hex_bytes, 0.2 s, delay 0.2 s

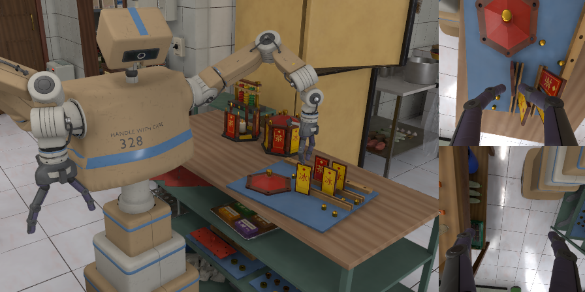R -364 547 880, 0 100 0, 73 0 68, 126, tips 0 -74 146, 0 74 147. L 319 637 1430, 0 100 0, 58 0 81, 21, tips 0 19 146, 0 -18 147. Base. Camera 790, 0 38 92, 100 -1 0

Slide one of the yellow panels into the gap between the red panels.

8008008008008008000008008008008008008007FF8108A18028037E3D51800800800800800800800800800
